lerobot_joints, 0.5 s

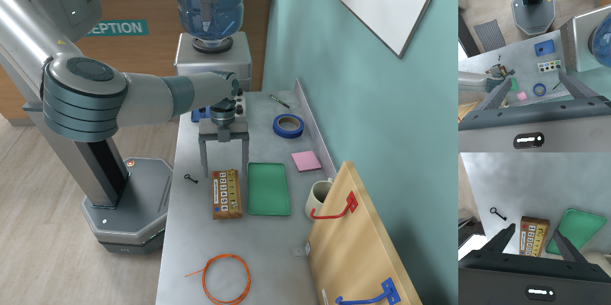R joints 76 43 -106 102 -116 82 -33, 577 -325 45, 4 -29 -96, 99 15 0, 103. L joints 135 1 -123 97 -42 63 -110, 518 -68 415, 0 0 -100, 0 100 0, 128. Torso joints 852. Camera 632 -809 649, -6 68 -73, 100 8 -1
{"right_j1.pos": 76.3, "right_j2.pos": 43.3, "right_j3.pos": -105.6, "right_j4.pos": 101.7, "right_j5.pos": -116.0, "right_j6.pos": 81.9, "right_j7.pos": -32.7, "right_grip.pos": 80, "left_j1.pos": 135.2, "left_j2.pos": 0.7, "left_j3.pos": -123.0, "left_j4.pos": 96.8, "left_j5.pos": -42.3, "left_j6.pos": 62.7, "left_j7.pos": -110.1, "left_grip.pos": 100, "t1.pos": 851.7}

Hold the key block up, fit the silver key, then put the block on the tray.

{"right_j1.pos": 74.4, "right_j2.pos": 42.4, "right_j3.pos": -106.2, "right_j4.pos": 99.7, "right_j5.pos": -117.6, "right_j6.pos": 80.5, "right_j7.pos": -32.7, "right_grip.pos": 80, "left_j1.pos": 135.2, "left_j2.pos": 0.7, "left_j3.pos": -123.0, "left_j4.pos": 96.8, "left_j5.pos": -42.3, "left_j6.pos": 62.7, "left_j7.pos": -110.1, "left_grip.pos": 100, "t1.pos": 851.7}
